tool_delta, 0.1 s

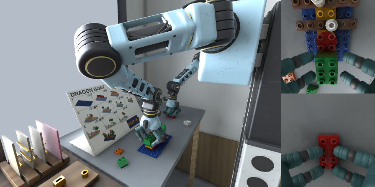R 215 419 923, 0 100 0, 81 -1 58, 14, tips 19 -15 109, 19 16 109, -19 15 110, -19 -15 109. L 39 373 554, -1 100 2, 83 3 -56, 41, tips 19 29 113, 19 -29 113, -19 -28 113, -19 29 113. Base. Camera 421, 0 26 97, 100 0 0

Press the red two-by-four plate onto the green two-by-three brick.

R500500499500500500486t500508494i500487491m500487491r500512491 L500500492500500500499t500500500i500501500m500499501r500500500 B500500500
